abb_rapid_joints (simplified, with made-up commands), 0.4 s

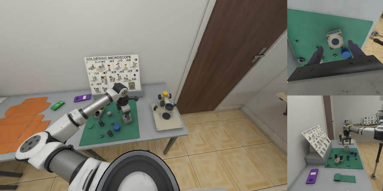R joints -70 82 92 121 98 93 18, 648 65 104, 0 0 -100, -94 -35 -1, 80. Torso joints 635. Base. Camera 250 -11 678, 69 -9 -72, -13 -99 0
MoveAbsJ [-70.0,81.9,91.6,121.3,98.1,92.7,18.4], v10, fine, tool0;
g_MoveTo 79.8;
Set_torso [635.3];
Set_base [0.0,0.0,0.0];

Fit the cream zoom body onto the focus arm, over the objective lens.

MoveAbsJ [-70.1,80.0,95.7,120.6,101.8,90.2,18.8], v100, fine, tool0;
Set_base [0.0,-0.1,0.0];
